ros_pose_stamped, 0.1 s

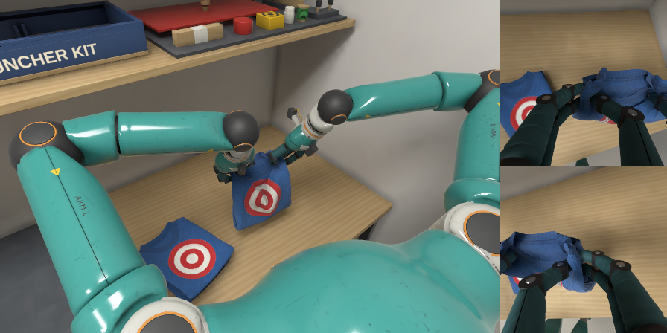R 484 -118 226, 42 25 -87, 23 -96 -17, 3, tips 0 -20 145, 12 1 145, -12 1 146. L 468 24 229, 49 -8 -87, 7 -99 13, 0, tips 0 14 145, 12 -3 147, -12 -3 146. Base. Camera -79 192 738, 71 -28 -65, -34 -94 3
right_pose: {position: {x: 0.4840, y: -0.1180, z: 0.2255}, orientation: {x: -0.963, y: -0.092, z: -0.229, w: 0.110}}
right_gripper: {position: 0.0034}
right_thumb: {thumb_x: 0.0000, thumb_y: -0.0196, thumb_z: 0.1449}
right_index: {index_x: 0.0115, index_y: 0.0010, index_z: 0.1450}
right_middle: {middle_x: -0.0115, middle_y: 0.0009, middle_z: 0.1464}
left_pose: {position: {x: 0.4675, y: 0.0240, z: 0.2294}, orientation: {x: 0.966, y: 0.052, z: 0.249, w: 0.055}}
left_gripper: {position: 0.0004}
left_thumb: {thumb_x: 0.0000, thumb_y: 0.0144, thumb_z: 0.1448}
left_index: {index_x: 0.0115, index_y: -0.0034, index_z: 0.1470}
left_middle: {middle_x: -0.0115, middle_y: -0.0027, middle_z: 0.1464}
base: {forward: 0.0000, left: 0.0000, turn_left: 0.000}

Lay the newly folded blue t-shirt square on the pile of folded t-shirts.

right_pose: {position: {x: 0.4842, y: -0.1179, z: 0.2252}, orientation: {x: -0.963, y: -0.092, z: -0.229, w: 0.110}}
right_gripper: {position: 0.0003}
right_thumb: {thumb_x: 0.0000, thumb_y: 0.0125, thumb_z: 0.1274}
right_index: {index_x: 0.0115, index_y: -0.0197, index_z: 0.1329}
right_middle: {middle_x: -0.0115, middle_y: -0.0235, middle_z: 0.1309}
left_pose: {position: {x: 0.4676, y: 0.0240, z: 0.2296}, orientation: {x: 0.966, y: 0.052, z: 0.249, w: 0.055}}
left_gripper: {position: 0.0000}
left_thumb: {thumb_x: 0.0000, thumb_y: -0.0169, thumb_z: 0.1266}
left_index: {index_x: 0.0115, index_y: 0.0219, index_z: 0.1314}
left_middle: {middle_x: -0.0115, middle_y: 0.0203, middle_z: 0.1324}
